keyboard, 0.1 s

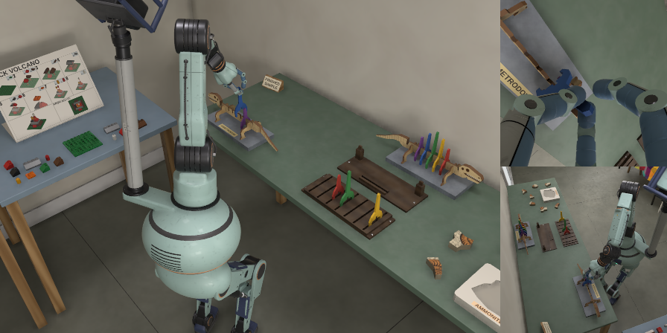R -100 1099 1814, 44 85 28, 86 -30 -42, 9, tips 0 -6 146, 16 9 147, -9 9 145. Base. Camera 1282, -3 64 77, 100 5 0

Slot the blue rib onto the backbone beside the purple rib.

> f5 x9
